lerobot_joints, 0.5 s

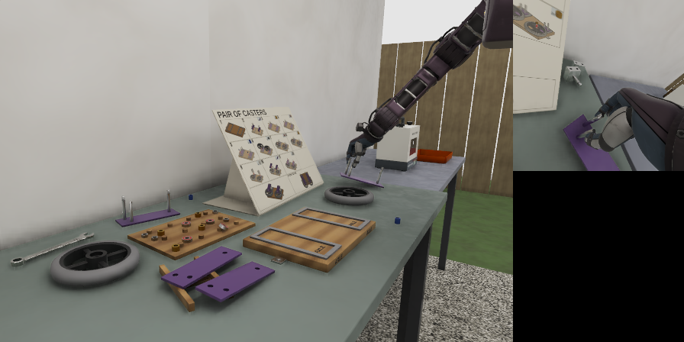R joints 58 58 -110 79 6 -38 135, 498 -389 81, 22 11 -97, 74 -67 8, 18, tips 12 18 104, 13 58 105, 5 38 53, -9 35 47, -18 35 43. Torso joints 862. Base. Camera 67 798 307, 56 -80 -21, -82 -58 1
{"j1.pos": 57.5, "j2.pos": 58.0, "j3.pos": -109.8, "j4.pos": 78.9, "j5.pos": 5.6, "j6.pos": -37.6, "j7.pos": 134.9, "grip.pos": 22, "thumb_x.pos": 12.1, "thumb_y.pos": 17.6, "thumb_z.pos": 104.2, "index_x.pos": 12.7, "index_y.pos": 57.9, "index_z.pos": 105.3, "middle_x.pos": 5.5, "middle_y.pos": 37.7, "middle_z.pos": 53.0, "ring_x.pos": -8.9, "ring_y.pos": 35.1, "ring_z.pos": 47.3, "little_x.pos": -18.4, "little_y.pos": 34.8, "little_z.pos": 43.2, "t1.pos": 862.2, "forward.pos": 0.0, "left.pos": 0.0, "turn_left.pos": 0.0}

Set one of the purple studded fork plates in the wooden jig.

{"j1.pos": 56.3, "j2.pos": 60.0, "j3.pos": -109.1, "j4.pos": 81.4, "j5.pos": -0.8, "j6.pos": -33.4, "j7.pos": 134.2, "grip.pos": 3, "thumb_x.pos": 14.2, "thumb_y.pos": 32.9, "thumb_z.pos": 100.5, "index_x.pos": 14.4, "index_y.pos": 42.4, "index_z.pos": 101.2, "middle_x.pos": 5.5, "middle_y.pos": 37.2, "middle_z.pos": 53.3, "ring_x.pos": -9.0, "ring_y.pos": 35.2, "ring_z.pos": 47.0, "little_x.pos": -18.1, "little_y.pos": 34.8, "little_z.pos": 43.3, "t1.pos": 862.3, "forward.pos": 0.1, "left.pos": 0.0, "turn_left.pos": 0.0}
